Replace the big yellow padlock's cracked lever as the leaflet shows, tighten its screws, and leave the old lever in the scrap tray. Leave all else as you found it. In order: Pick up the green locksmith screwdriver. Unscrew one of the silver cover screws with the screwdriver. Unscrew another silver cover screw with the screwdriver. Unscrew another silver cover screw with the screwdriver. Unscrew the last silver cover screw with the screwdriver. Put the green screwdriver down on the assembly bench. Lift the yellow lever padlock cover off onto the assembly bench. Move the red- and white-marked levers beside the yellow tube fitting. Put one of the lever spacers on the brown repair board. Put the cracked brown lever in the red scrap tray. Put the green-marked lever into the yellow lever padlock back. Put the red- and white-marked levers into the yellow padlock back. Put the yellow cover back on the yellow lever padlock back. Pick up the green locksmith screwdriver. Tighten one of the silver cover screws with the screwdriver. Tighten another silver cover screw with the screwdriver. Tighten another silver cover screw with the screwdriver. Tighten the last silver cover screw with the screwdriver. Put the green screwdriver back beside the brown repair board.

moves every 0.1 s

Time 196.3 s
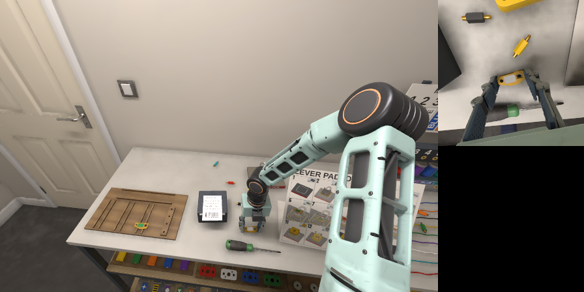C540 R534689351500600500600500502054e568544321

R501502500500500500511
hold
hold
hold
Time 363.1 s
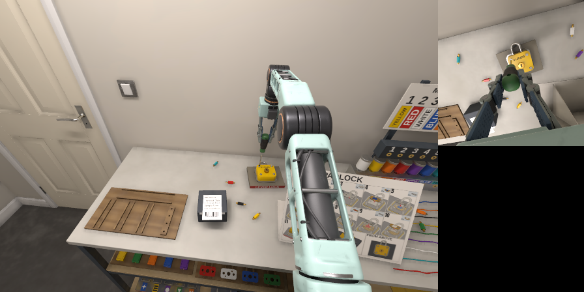C540 R553633425500600504598500481031e543559335

R500503500500553502500
R500503500500553502500
R500502501500554502500
R500502501499554502500
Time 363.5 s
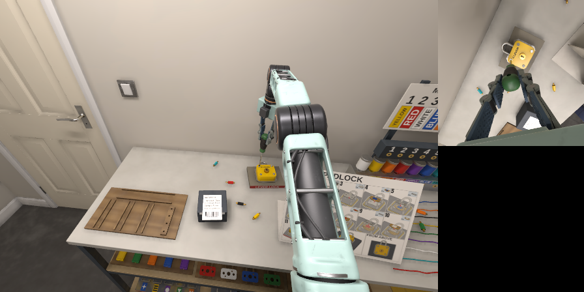C540 R553633424500600504556503417031e541559335

R500502501500555502500
R500502500500554502500
R500502500500553502500
R500502500500554502500
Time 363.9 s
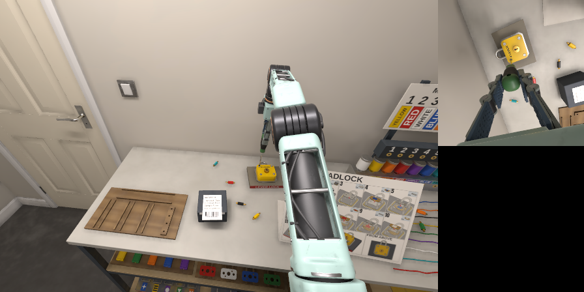C540 R553633425500600504479504402031e540559335

R500502500500554502500
R500502501499553502500
R500502501499549502500
R500501500
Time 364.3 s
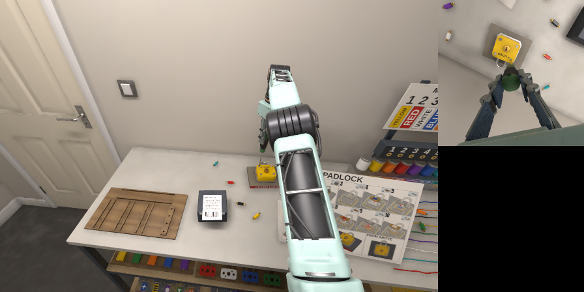C540 R553633425500600504416502446031e538560335

R500498499500503500500
R500489500500495499500
R500481500500493499500
R500485500500477499500
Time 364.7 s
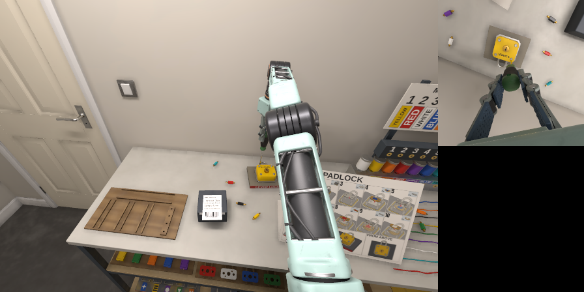C540 R553629424501600504417503445031e538559335

R500494500500459499500
R500500500500451498500
R500500500500451498500
R500500500500451498500
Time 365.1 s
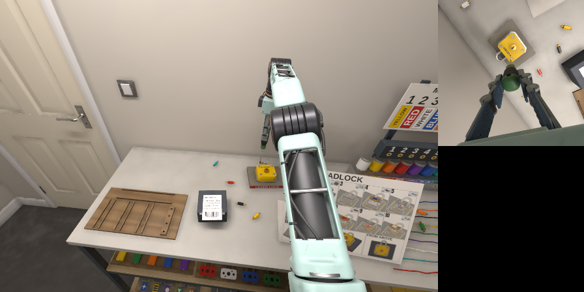C540 R553627424500600504469504405031e540559335

R500500500500450498500
R500500500500450498500
R499499500500450498500
R500500500500450498500
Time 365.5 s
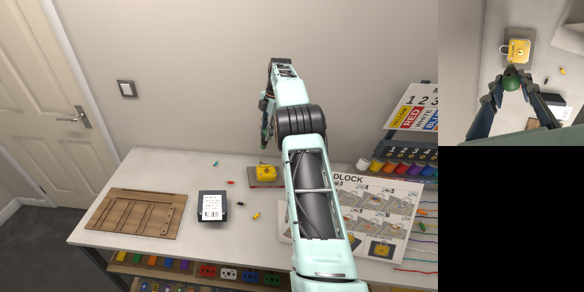C540 R553627425500600504543503410031e542559335

R501500499500450498500
R500500499500451498500
R499499500500450498500
R500500500500450498500
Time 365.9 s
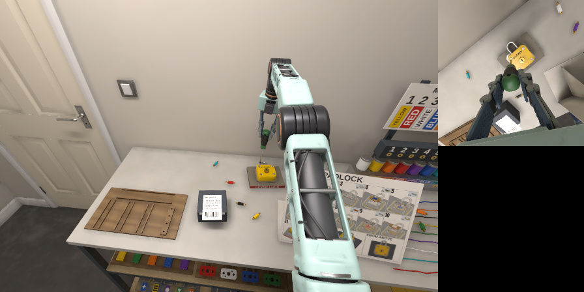C540 R553627424500600504589501455031e543559334

R500500500500451498500
R500500500500451498500
R500499500500453498500
R500500500500471499500
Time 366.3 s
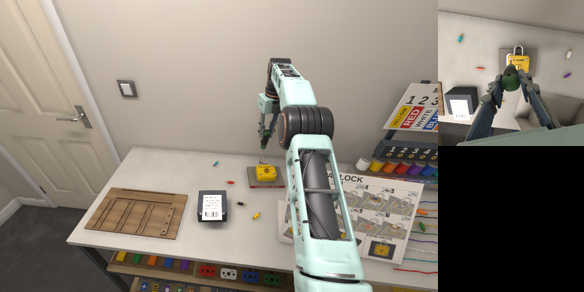C540 R553627424500600503596499528031e545559334

R500500500500490500500
hold
hold
R500507500501492499500
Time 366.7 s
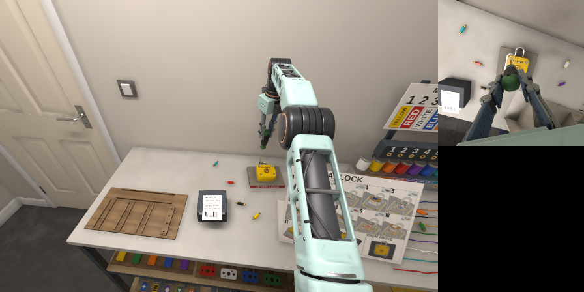C540 R553627424500600503590498544031e545559334

R501514500501486499500
R500513500500490500500
R500509500500500500500
R500505500500520501500
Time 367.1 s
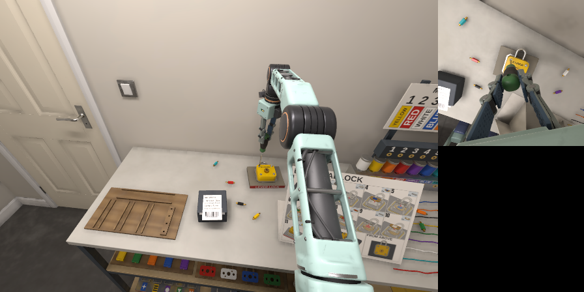C540 R553633424500600504584498555031e545559334

R500502500500540501500
R500501501500549502500e491502502
R500501501500550502500
R500501501500550501500
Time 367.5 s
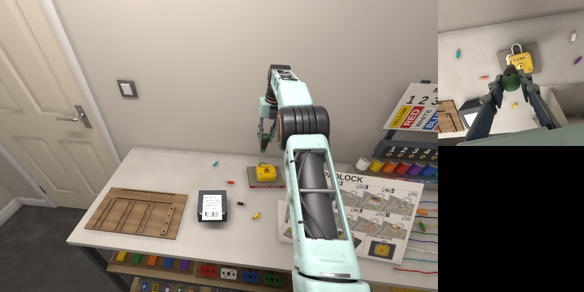C540 R554633425500600504600500500031e543559335

R500501500500546501500
R500501500500528501500
hold
hold
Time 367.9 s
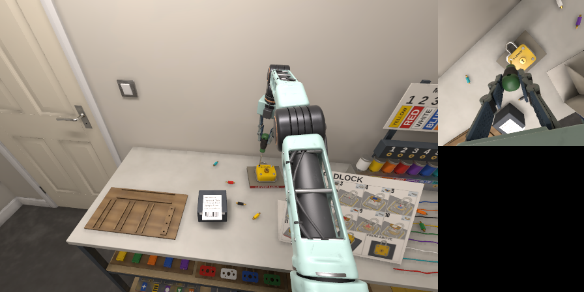C540 R553633425500600504586502449031e542559335

R500501500500500500500
R501501500500502500500
R501502501500508500500
R500502501500516500500
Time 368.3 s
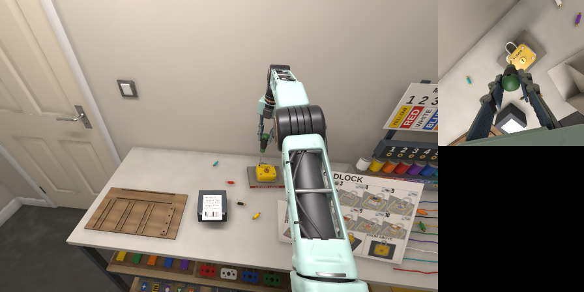C540 R553633425500600504585502447031e542560335

R500503500500526501500
R500503500500534501500
R500503501500539501500
R500503501500539501500
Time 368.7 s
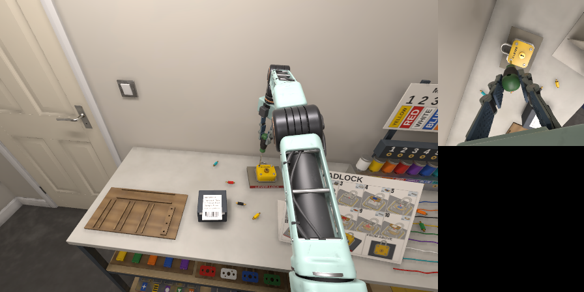C540 R553633425500600504550503413031e540560335

R501503501500539501500
R501503501500537501500
R501503501500525501500
hold
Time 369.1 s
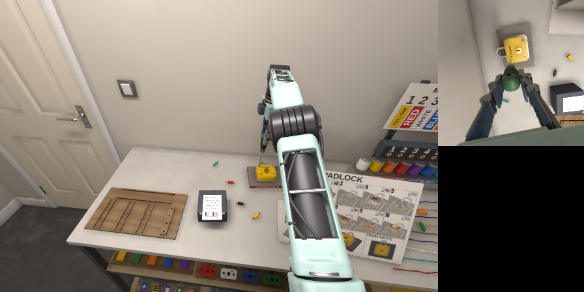C540 R553633425500600504506504400031e540560335

hold
hold
R500502501500498499500
R500500501500493499500
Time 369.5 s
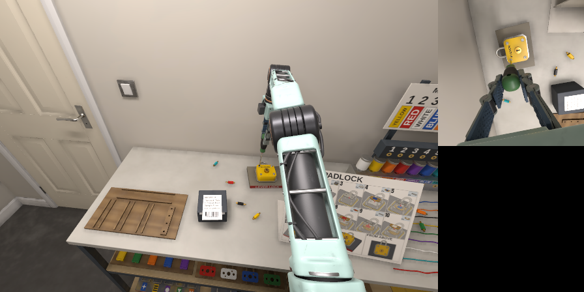C540 R553633425500600504506504400031e540560335

R501498500500490499500
R501494500500490499500
R501485500501493499500
R502479500501495500500
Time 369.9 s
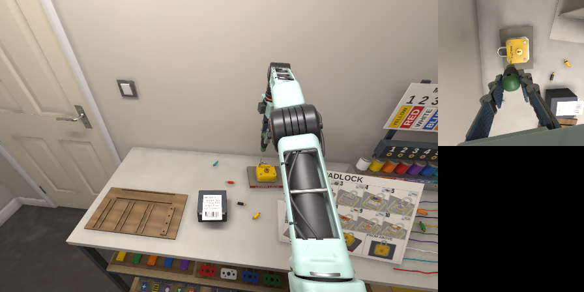C540 R554630424501600504519504402031e540559335

R509484499500490500500
R518495499500484499500
R522501499501482499500
R523500498501481499500
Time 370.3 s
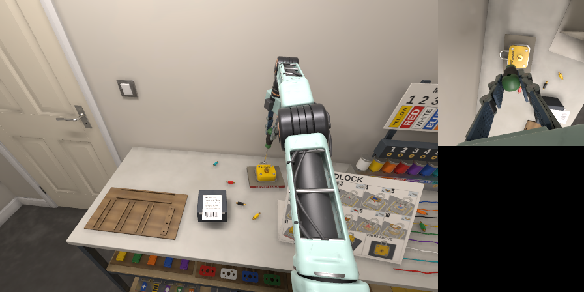C540 R560626424500600505539504408031e544558334

R523499499501481498500
R522500499501479498500
R512500499500468498500
R504499499500457497500
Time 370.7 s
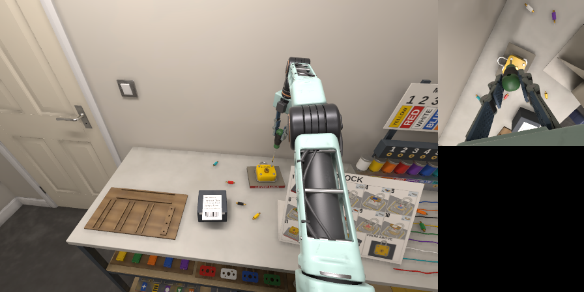C540 R568626423501600506570504428031e548558334

R499499500500451496500
R500499500500451496500
R501500500499450497500
R501501500499451497500
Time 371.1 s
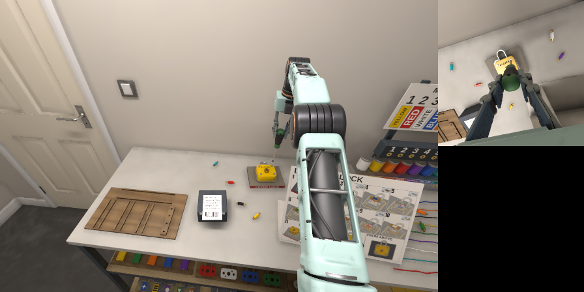C540 R569626424501600506600499495031e550558333

R500501500500450497500
R499499500500450497500
R500499500500450497500
R500500500499450497500
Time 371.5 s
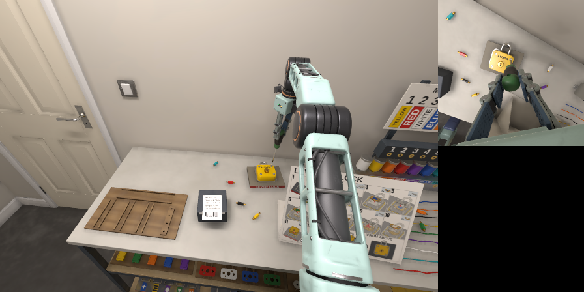C540 R569626424501600506576495565031e552557333

R499499500500450497500
R499500500500453497500
R501499500500471498500
R501500500500490499500
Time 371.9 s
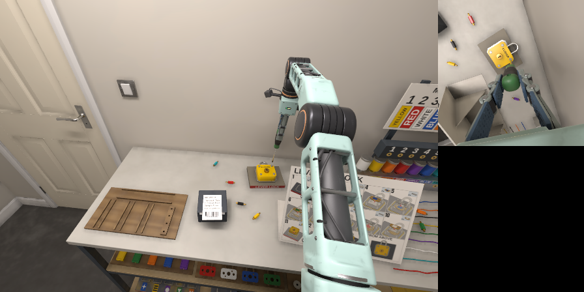C540 R569626424501600506523494597031e553557333

hold
hold
R499500500500480499500
R499502500500461498500
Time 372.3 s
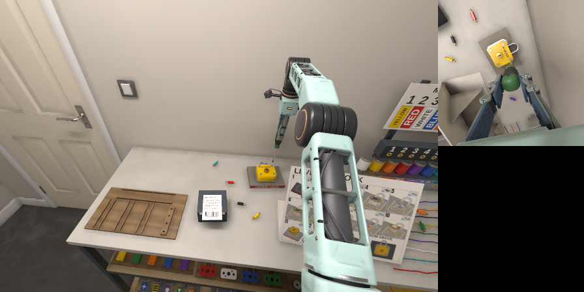C540 R568626424501600506510494599031e553557332

R500508500500464498500
R499514500500477498500
R499515499500489499500
R499510499500501500500
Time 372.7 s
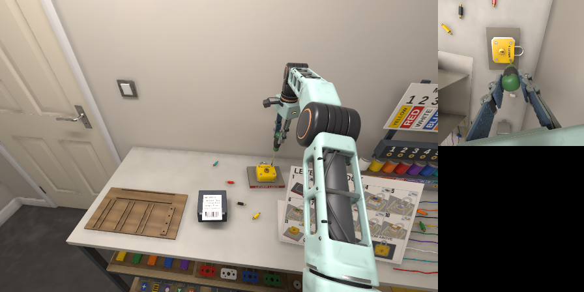C540 R568631423501600506472494596031e554557332

R501505499500522502500
R500502500500543503500
R499502500500552503500
R499502500500553503500
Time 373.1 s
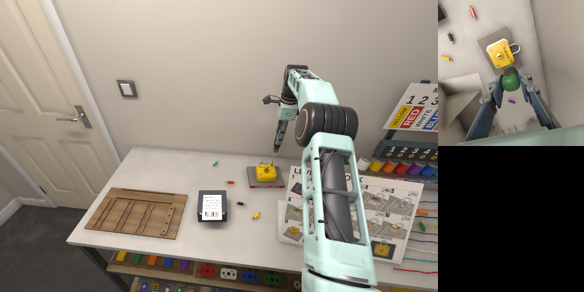C540 R568632423502600506525494597031e553557332

R500502500500553504500
R500502500500555504500
R499502500500555504500
R499502500500553504500
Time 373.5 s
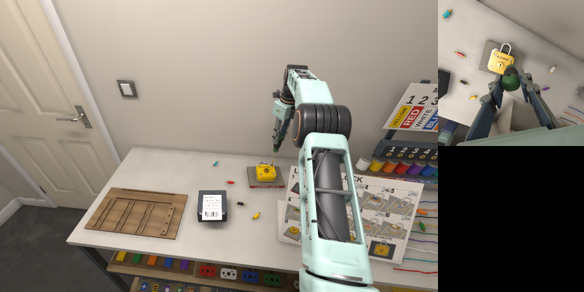C540 R568632423501600506587496549031e551557333

R499502500500554504500
R499502500500554504500
R499502500500554504500
R499502500500554504500
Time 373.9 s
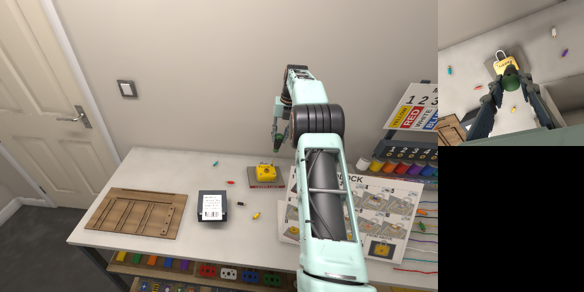C540 R568632423501600506596500471031e549557333

R499502501500554504500
R499502501500553504500
R499502500501554504500
R499502500501555504500
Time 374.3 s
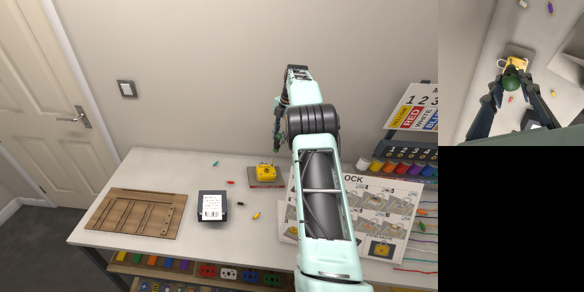C540 R568632423501600506544505410031e547558334

R500502501500554504500e492504501
R500501501500553504500
R499501501500554504500
R499501500501555503500
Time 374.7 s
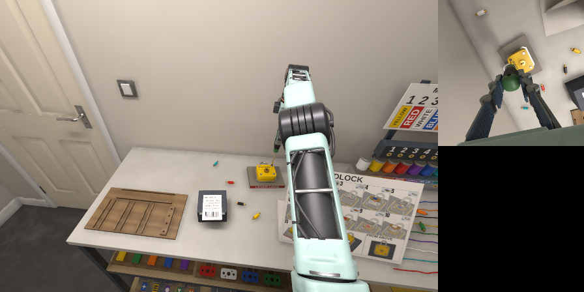C540 R568632423501600506465506407031e544559335

R499501500501553503500
R500501501500549503500
R500500501500526502500
R500497500500503501500
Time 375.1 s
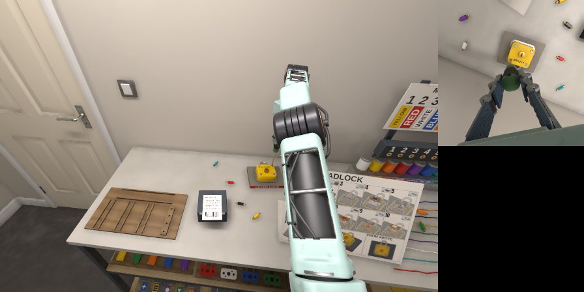C540 R568632423501600506416504445031e543559335

R500488500500495500500
R500481501500492500500
R500485500500475498500
R500494499500455497500
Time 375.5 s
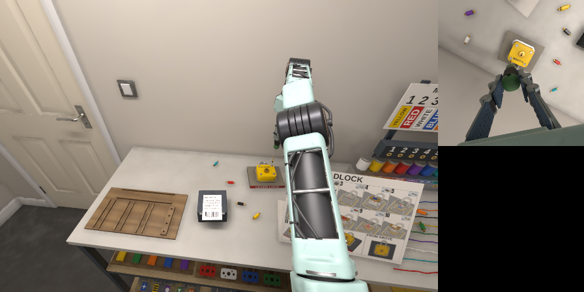C540 R568626423501600506428505431031e544559334

R500499500500446497500
R500500500500445497500
R500500500500445496500
R500500500500446496500
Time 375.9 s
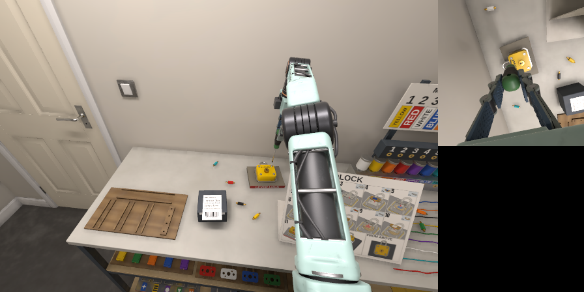C540 R568626423501600506502506400031e546558334

R500500500500445496500
R500499500499445497500
R500499500499445497500
R500500500500444496500
